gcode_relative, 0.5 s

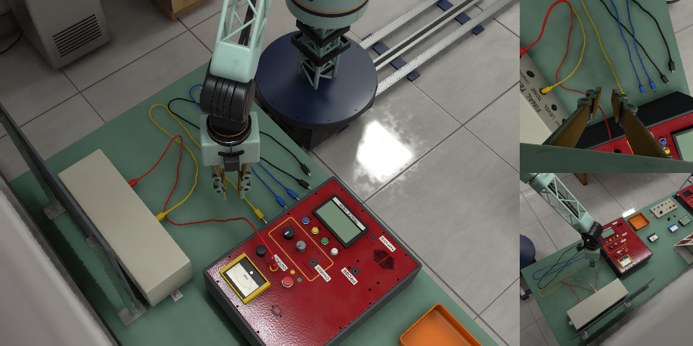R 793 504 104, 3 3 -100, -83 56 -1, 28. Base. Camera 1180 1069 1356, -32 -39 -87, -78 63 1

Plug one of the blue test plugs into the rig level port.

G91 G1 X-68.1 Y35.3 Z-13.4 A-0.2 B0.0 C24.8 S28.0
